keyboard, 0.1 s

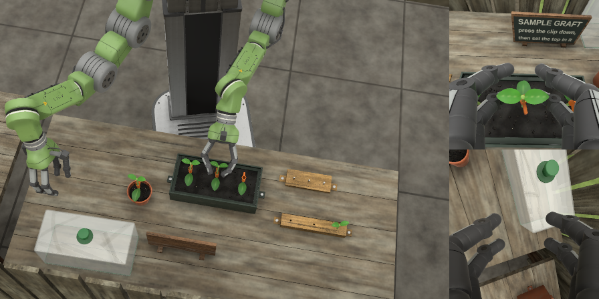R -407 1564 649, 18 92 -35, -34 -27 -90, 53, tips 18 -35 147, 18 34 147, -18 34 147, -18 -34 147. L 52 1659 736, -14 61 -78, -99 -2 16, 24, tips 18 20 146, 18 -20 146, -18 -20 147, -18 20 146. Base. Camera 1817, 4 90 44, 100 -4 0

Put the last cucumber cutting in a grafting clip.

L> d2 r7 w11 x1
